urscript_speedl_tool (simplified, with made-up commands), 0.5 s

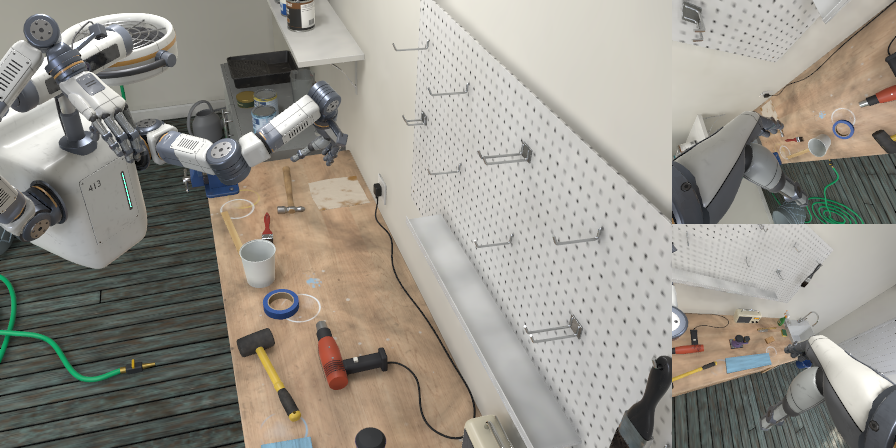R -422 621 1092, 0 100 0, 85 0 -53, 96, tips 15 -12 123, 21 106 124, 4 106 125, -13 107 122, -28 104 102. L -83 897 1471, -60 79 12, -69 -43 -58, 96, tips 15 12 123, 21 -106 124, 4 -106 125, -13 -107 122, -28 -104 102. Camera 1481, -2 60 80, 100 3 0

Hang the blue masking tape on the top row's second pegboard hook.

right: speedl(in_tool([0.000, 0.000, 0.000, 0.00, 0.00, 0.00]), a=5)
right: rq_move(0)
right: set_thumb([0.000, 0.000, 0.000])
right: set_index([0.000, 0.000, 0.000])
right: set_middle([0.000, 0.000, 0.000])
right: set_ring([0.000, 0.000, 0.000])
right: set_little([0.000, 0.000, 0.000])
left: speedl(in_tool([-0.014, -0.086, 0.071, 0.10, 0.01, -0.45]), a=5)
left: rq_move(0)
left: set_thumb([0.000, 0.000, 0.000])
left: set_index([0.000, 0.000, 0.000])
left: set_middle([0.000, 0.000, 0.000])
left: set_ring([0.000, 0.000, 0.000])
left: set_little([0.000, 0.000, 0.000])
